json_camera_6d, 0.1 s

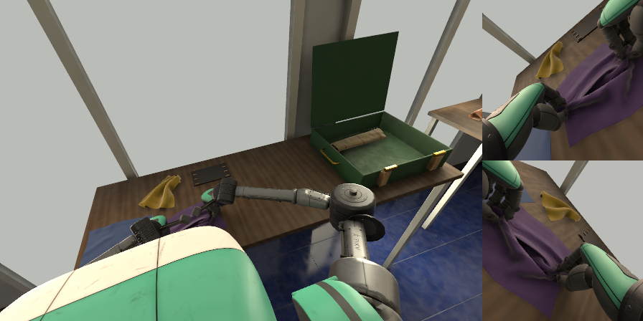R -105 199 850, 7 76 64, -65 -46 61, 0, tips 14 37 125, 23 50 126, 2 52 126, -13 47 122, -28 49 109. L -256 270 783, 7 76 64, 38 58 -72, 0, tips 18 -46 121, 22 -60 126, 4 -54 124, -12 -52 122, -27 -54 109. Base. Camera 700, -8 -77 -63
{"right": {"position": [-0.105, 0.199, 0.850], "rotation": [-0.760, 0.457, -0.462, -0.646, -0.456, 0.612], "gripper": 0.000, "thumb": [0.014, 0.037, 0.125], "index": [0.023, 0.050, 0.126], "middle": [0.002, 0.052, 0.126], "ring": [-0.013, 0.047, 0.122], "little": [-0.028, 0.049, 0.109]}, "left": {"position": [-0.256, 0.270, 0.783], "rotation": [0.922, -0.295, 0.251, 0.381, 0.577, -0.723], "gripper": 0.000, "thumb": [0.018, -0.046, 0.121], "index": [0.022, -0.060, 0.126], "middle": [0.004, -0.054, 0.124], "ring": [-0.012, -0.052, 0.122], "little": [-0.027, -0.054, 0.109]}, "base": [0.000, 0.000, 0.000]}

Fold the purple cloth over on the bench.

{"right": {"position": [-0.106, 0.189, 0.841], "rotation": [-0.760, 0.457, -0.462, -0.646, -0.457, 0.611], "gripper": 0.000, "thumb": [0.019, 0.070, 0.110], "index": [0.019, 0.033, 0.118], "middle": [0.004, 0.043, 0.121], "ring": [-0.013, 0.047, 0.122], "little": [-0.028, 0.049, 0.109]}, "left": {"position": [-0.258, 0.260, 0.777], "rotation": [0.922, -0.295, 0.250, 0.381, 0.577, -0.723], "gripper": 0.000, "thumb": [0.019, -0.064, 0.112], "index": [0.020, -0.044, 0.119], "middle": [0.004, -0.050, 0.122], "ring": [-0.012, -0.052, 0.122], "little": [-0.027, -0.054, 0.109]}, "base": [0.000, 0.000, 0.000]}
